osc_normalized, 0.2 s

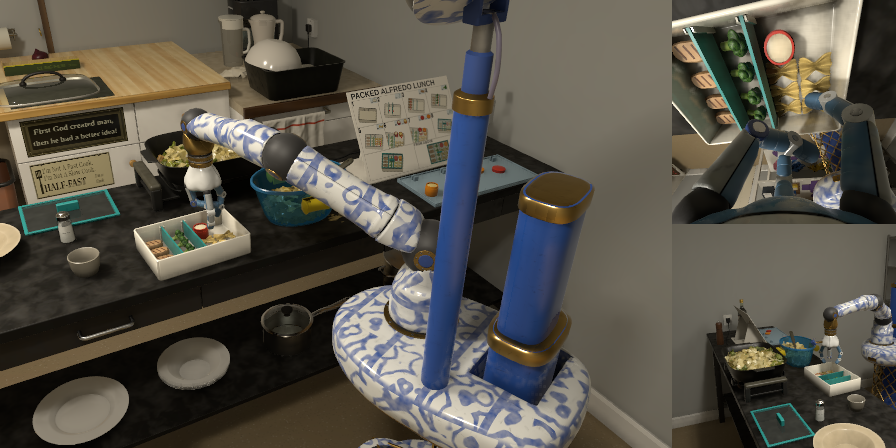R 670 58 928, -1 0 -100, -84 -54 1, 51, tips 0 29 102, 31 18 147, -32 19 147. Base. Camera -413 930 1690, 53 -69 -50, -79 -62 2

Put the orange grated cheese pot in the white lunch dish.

[-0.094, -0.087, 0.174, 0.000, 0.002, 0.369, 0.27, 0.000, 0.000, 0.000, 0.000, 0.000, 0.000, 0.000, 0.000, 0.000, 0.000, 0.000, 0.000]
